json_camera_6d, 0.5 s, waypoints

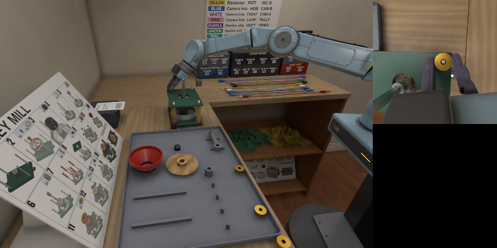R -65 -161 937, -59 78 21, -35 -48 81, 27. Camera 451, 0 -86 -50
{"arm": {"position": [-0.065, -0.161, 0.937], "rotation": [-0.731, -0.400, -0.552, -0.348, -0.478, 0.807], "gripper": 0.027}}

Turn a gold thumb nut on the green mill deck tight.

{"arm": {"position": [-0.072, -0.160, 0.935], "rotation": [-0.767, -0.612, -0.193, 0.183, -0.497, 0.849], "gripper": 0.037}}
